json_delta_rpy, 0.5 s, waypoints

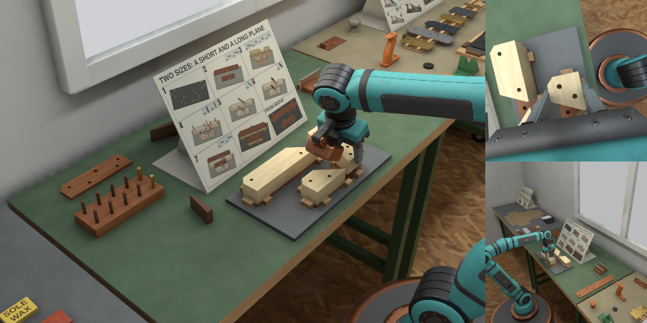R 329 -175 920, -17 -30 -94, -87 50 0, 56. Base. Camera 340 978 1730, 17 -79 -60, -98 -20 -1

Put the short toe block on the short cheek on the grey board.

{"arm": {"position": {"x": -0.6, "y": 0.4, "z": -12.3}, "grip": 0.41}, "base": {"forward": -0.1, "left": 0.0, "turn_left": 0.0}}
